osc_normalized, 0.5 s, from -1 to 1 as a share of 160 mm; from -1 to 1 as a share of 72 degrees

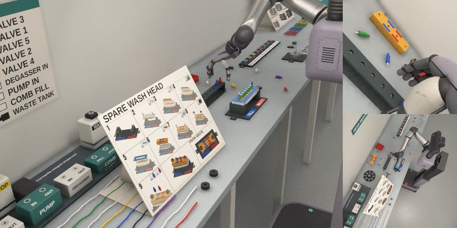R 447 92 118, -1 2 -100, 100 2 -1, 68, tips 13 0 105, 18 80 106, 4 82 105, -11 80 102. Base. Camera -190 1431 711, 49 -75 -45, -85 -53 -5

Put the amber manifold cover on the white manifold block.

[0.712, 0.079, -0.089, -0.009, -0.003, 0.006, -0.65, 0.001, -0.006, 0.002, 0.000, 0.000, 0.000, 0.000, -0.006, 0.000, 0.000, 0.000, 0.000, 0.000, 0.000, 0.000]
